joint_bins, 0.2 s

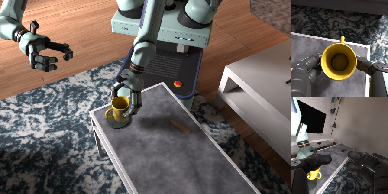R joints 24 42 -3 86 38 95 -88, 686 -241 766, 32 94 -14, 93 -27 25, 38, tips 0 -31 159, 15 29 160, -15 29 160. L joints -42 59 -26 110 140 11 -58, 624 -56 505, 43 -25 -87, -51 -86 0, 67, tips 0 45 176, 15 -44 178, -15 -45 178. Torso joints 202. Camera 1311 224 1378, -65 -16 -74, -26 97 2

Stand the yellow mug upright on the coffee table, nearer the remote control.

128 128 128 128 128 128 128 64 128 128 128 128 128 128 128 128 128 140 120 126 127 123 123 134 87 128 128 128 128 128 128 128 128 128 128
